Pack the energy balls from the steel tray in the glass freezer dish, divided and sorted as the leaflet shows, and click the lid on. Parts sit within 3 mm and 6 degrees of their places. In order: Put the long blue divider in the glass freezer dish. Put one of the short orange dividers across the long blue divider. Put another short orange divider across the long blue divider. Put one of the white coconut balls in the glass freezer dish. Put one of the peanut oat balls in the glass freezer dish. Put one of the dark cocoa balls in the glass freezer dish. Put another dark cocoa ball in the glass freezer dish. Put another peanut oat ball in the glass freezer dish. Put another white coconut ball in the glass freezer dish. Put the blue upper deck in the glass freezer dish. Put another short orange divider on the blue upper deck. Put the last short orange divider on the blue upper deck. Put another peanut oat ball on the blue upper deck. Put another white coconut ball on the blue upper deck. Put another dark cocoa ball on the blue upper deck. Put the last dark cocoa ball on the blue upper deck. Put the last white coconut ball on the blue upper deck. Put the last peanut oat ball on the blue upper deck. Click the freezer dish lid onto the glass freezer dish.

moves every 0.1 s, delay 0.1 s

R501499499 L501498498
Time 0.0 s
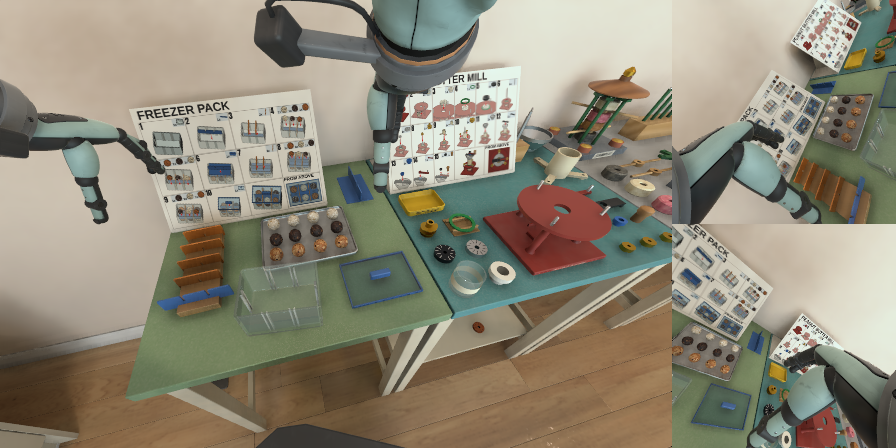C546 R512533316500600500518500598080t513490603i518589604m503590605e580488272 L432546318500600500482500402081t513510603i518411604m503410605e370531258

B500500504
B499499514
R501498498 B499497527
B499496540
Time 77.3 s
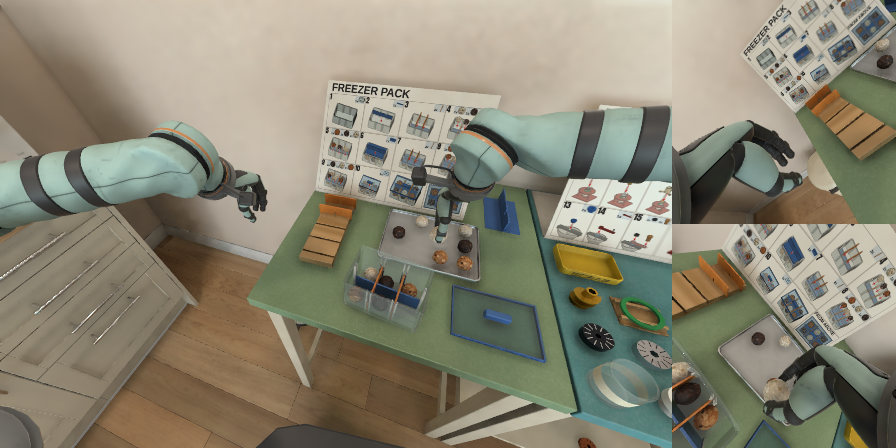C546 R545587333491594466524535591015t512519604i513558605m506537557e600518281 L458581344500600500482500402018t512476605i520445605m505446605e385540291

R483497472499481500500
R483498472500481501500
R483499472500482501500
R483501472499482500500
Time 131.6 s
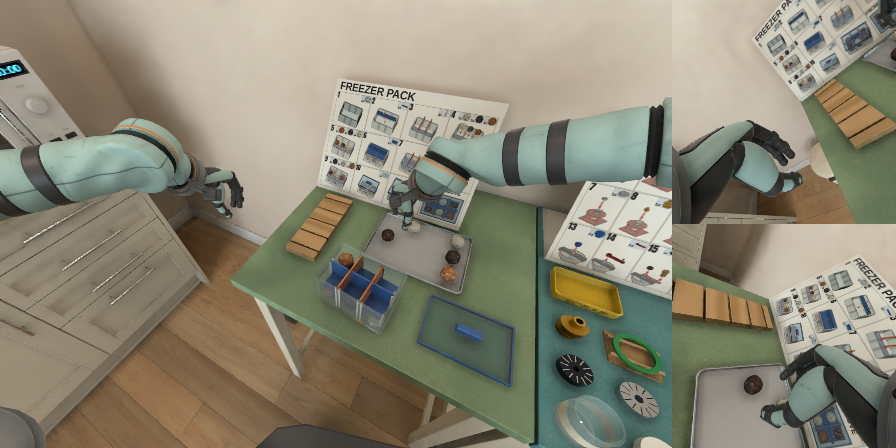C546 R534597355502600491480509597024t512513604i513565605m505537562e586518288 L445581347500600501481501402018t512476605i520446605m506445605e379534282

R530520521501499500500
R520518513
R510514506
R504507501
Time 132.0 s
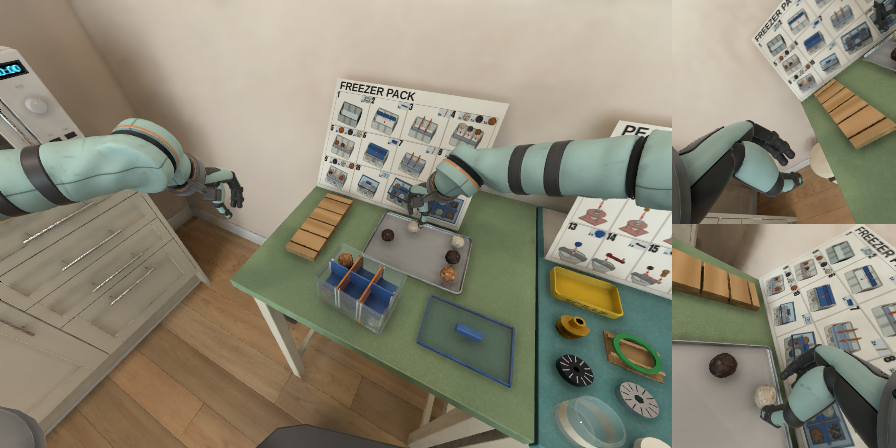C546 R545606363502600491479509597025t512513604i513565605m505537562e589527289 L445581347500600500481501402018t512476605i520446605m506445605e379534282

R501501499
hold
hold
R500509498t500503500i499498500
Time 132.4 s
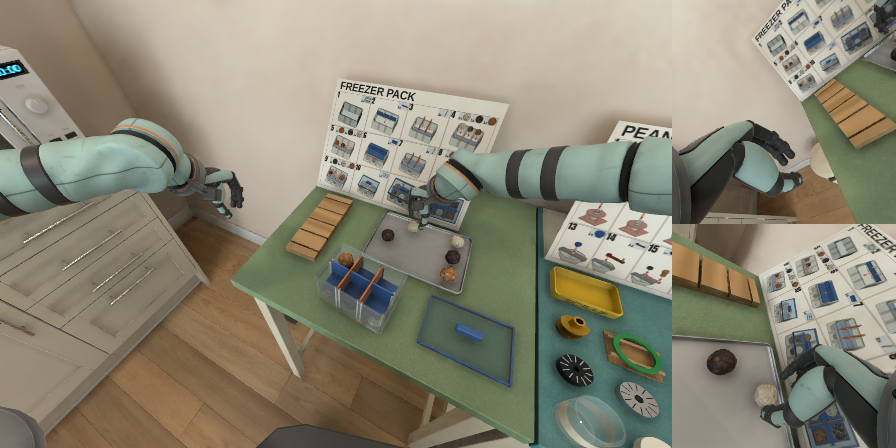C546 R546607364502600492479509597025t512513604i513565605m505537562e589529290 L445581347500600501481501402018t512476605i520446605m506445605e379534282

R500518498t500505500i499496500
R500515498i500496500
R500506498t500505500i500495500
Rt500504500i500495500
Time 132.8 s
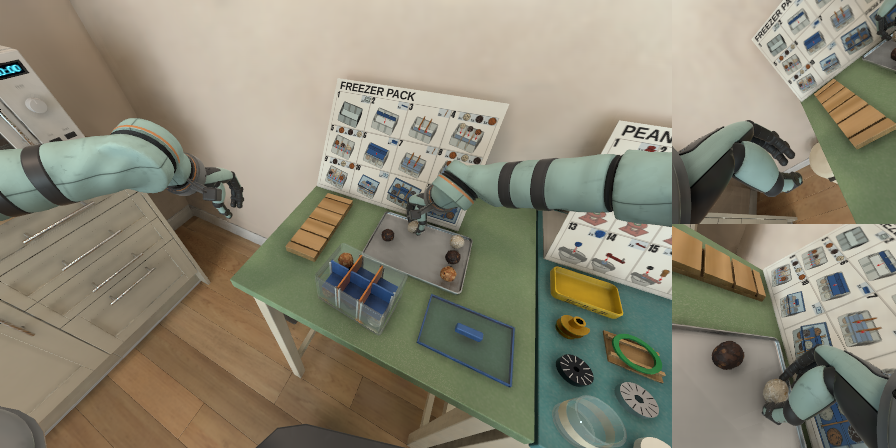C546 R545613363502600491479509597019t512517604i513561605m505537562e588532291 L445581347500600500481501402018t512476605i520446605m506445605e379534282

Rt500504500
Rt500501500i500498500
Rt501505499i501495499m500500498
R501499499m500500497
R501498499t501507499i501493499
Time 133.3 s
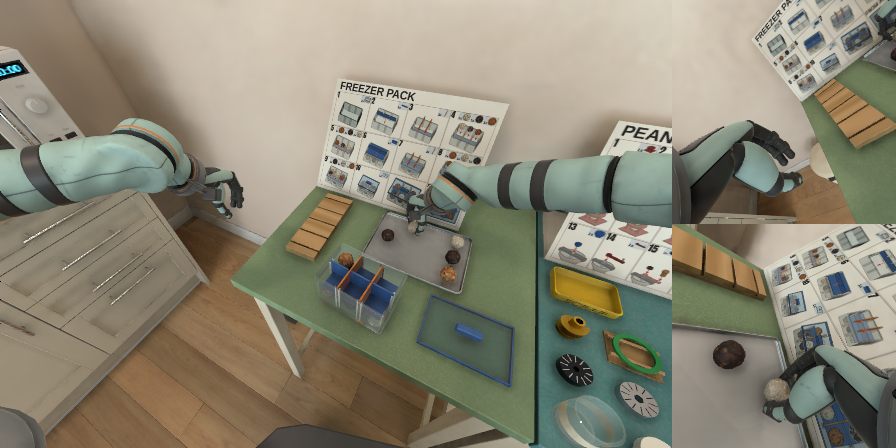C546 R545613363502600492479509597016t512519605i512560605m505537562e588532291 L445581347500600500481501402018t512476605i520446605m506445605e379534282

R501494499m500500497
R500490498m500500497
R498482496t500506499
R496473493
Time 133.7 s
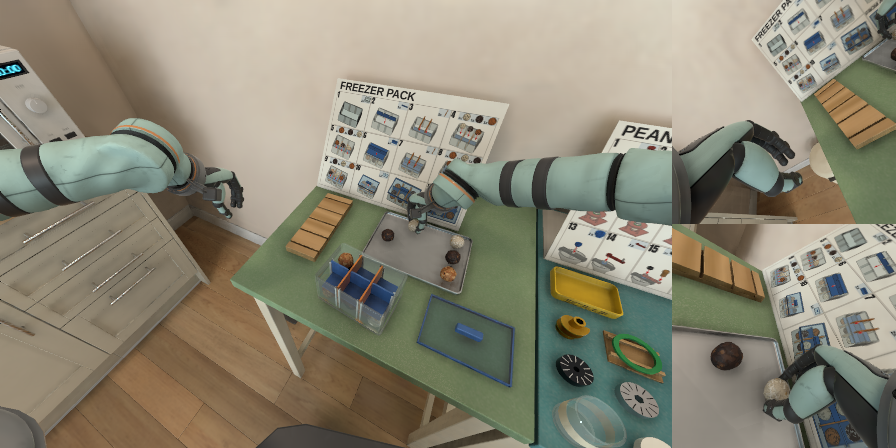C546 R546612364502600492479509597015t513520605i513559605m505537559e588531291 L445581347500600500481501402018t512476605i520446605m506445605e379534282

R490468485
R483466477500501500500
R477469471
R473475466
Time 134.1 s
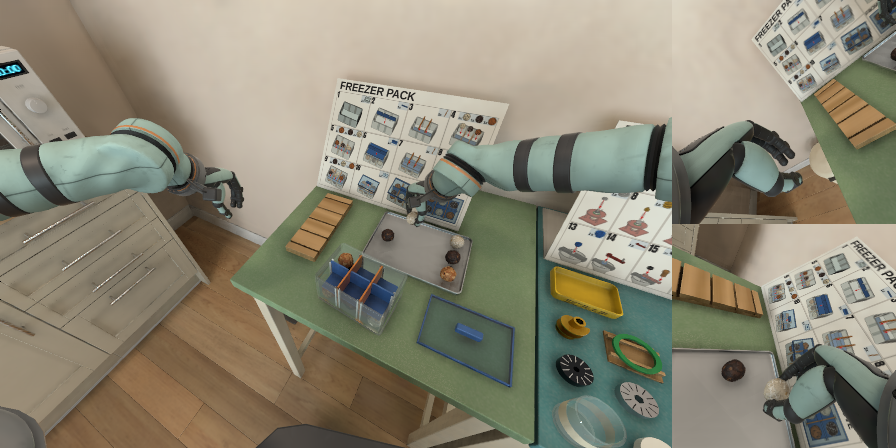C546 R541599358502600492479508598015t512520605i513559606m505537557e589521288 L445581347500600500481501402018t512476605i520446605m506445605e379534282

R471480464
R470484463
R470488463
R470492462499501500500
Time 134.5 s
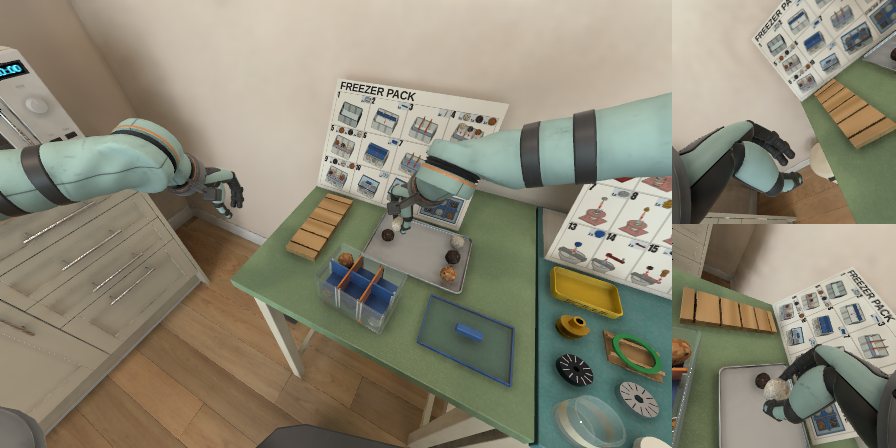C546 R530591345502600492480508598015t512520605i513559606m505537557e587511285 L445581347501600500481501402018t512476605i520446605m506445605e379534282

R471495463
R473498467
R480502475
R488504483
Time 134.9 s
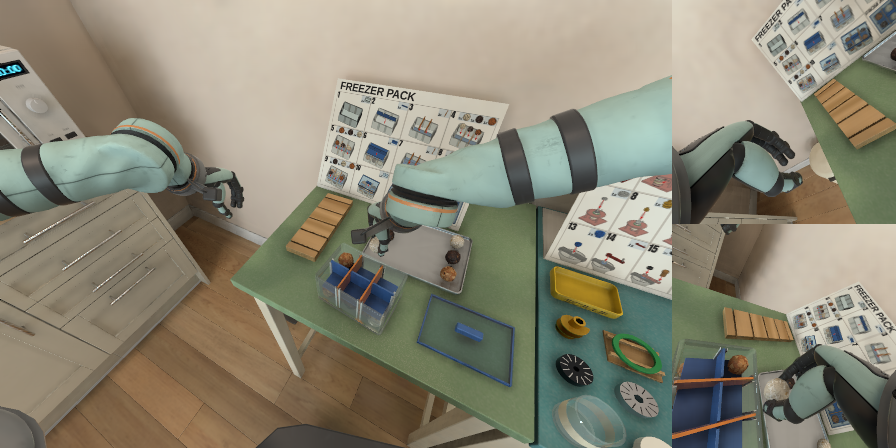C546 R517588330502600492481508598015t512520605i513559606m505537557e580506285 L445581347500600500481501402018t512476605i520446605m506445605e379534282

R495503491
hold
hold
hold
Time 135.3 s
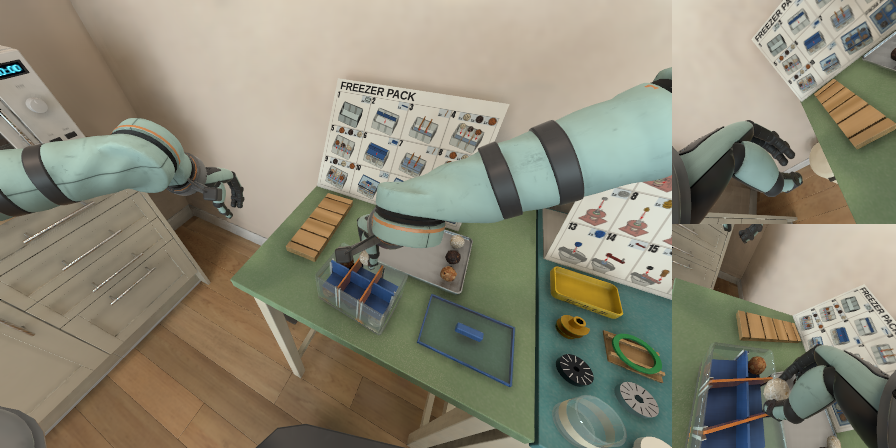C546 R512590324502600492481509598015t512520605i513559606m505537557e578506286 L445581347500600500481501402018t512476605i520446605m506445605e379534282

R501508499
R501516499
R501516499
R501512499
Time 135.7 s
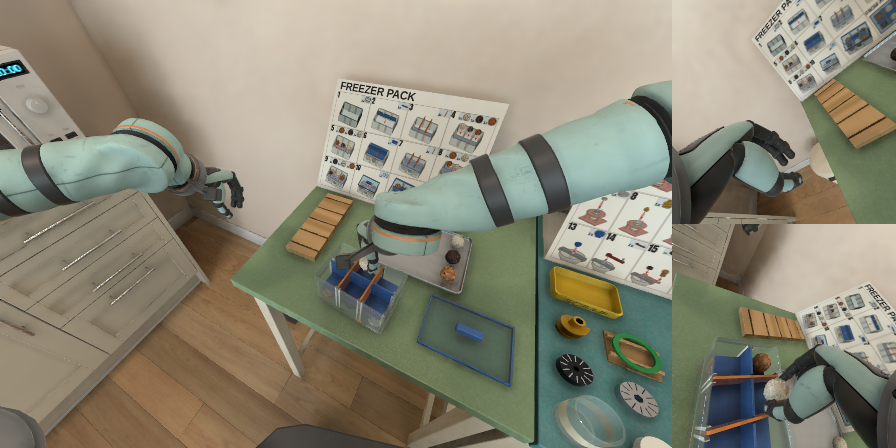C546 R512595324502600491481509598015t512520605i513559606m505537557e577508288 L445581347500600500481501402018t512476605i520446605m506445605e379534282

R501506498
hold
hold
hold
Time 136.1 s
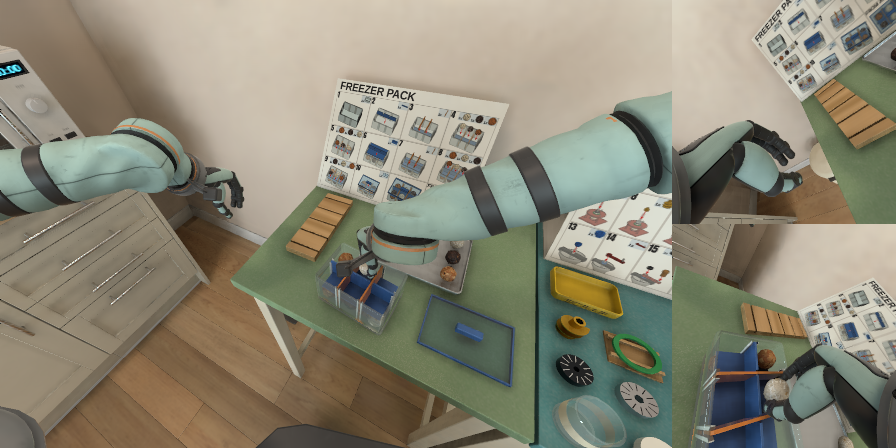C546 R512598323502600491481509598015t512520605i513559606m505537557e577511289 L445581347500600501481501402018t512476605i520446605m506445605e379534282

R500498499t500505499i500496499m500500499
Rt500502500i500499500e498499500
R501496499t500499500i500501500m500500501
R501494499t500498500i500501500m500500501
R501489499t500498500i500502500
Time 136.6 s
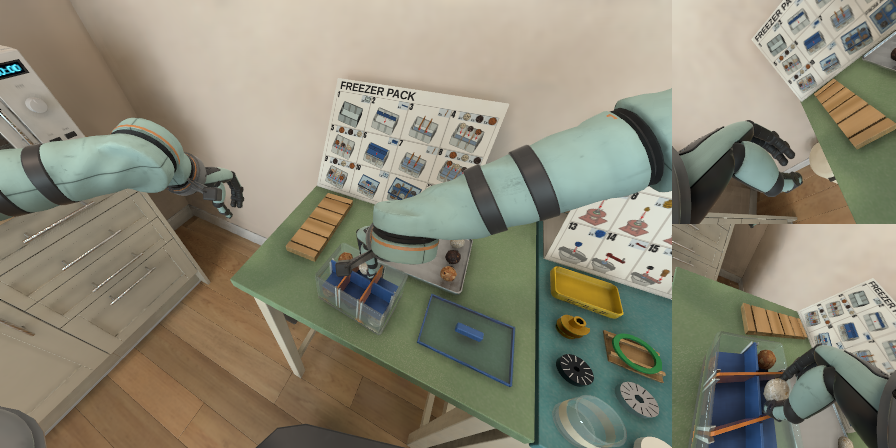C546 R512597323502600491481509598016t512519605i513559606m505537556e576510288 L445581347500600500481501402018t512476605i520446605m506445605e379534282

R501484500t500497500i500502500
R505483507t500495500i500506500m500500501
R510486517i500505500m500500503
R516496529500499501500i500503500m500500504
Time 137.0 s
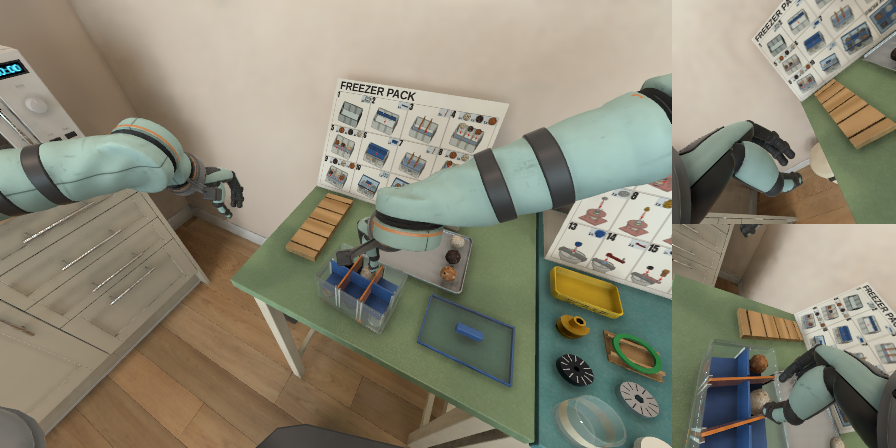C546 R513592325502600491481509598021t512516605i513562606m505537557e578507287 L445581347500600501481501402018t512476605i520446605m506445605e379534282

R520507539m500500504
R522515543
R522519542
R521522539501499500500
